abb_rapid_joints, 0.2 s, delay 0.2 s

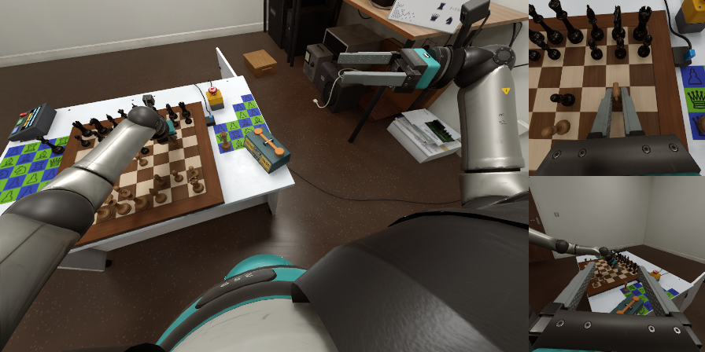R joints -3 47 34 101 -53 82 -54, 368 -290 362, 46 88 -7, 88 -47 -10, 80. L joints 51 19 -54 55 -153 54 39, 631 162 58, 59 5 -81, 7 -100 -1, 15. Torso joints 91. Camera 75 -22 545, 50 -16 -85, -32 -95 0
T_ROB_R: MoveAbsJ [-3.0,46.8,34.3,100.5,-52.9,82.1,-54.1], vmax, fine, tool0;
T_ROB_R: g_MoveTo 80.0;
T_ROB_L: MoveAbsJ [51.0,18.9,-54.1,55.4,-153.2,54.5,38.7], vmax, fine, tool0;
T_ROB_L: g_MoveTo 15.0;
Set_torso [91.1];

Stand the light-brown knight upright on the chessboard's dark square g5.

T_ROB_L: g_MoveTo 36.1;
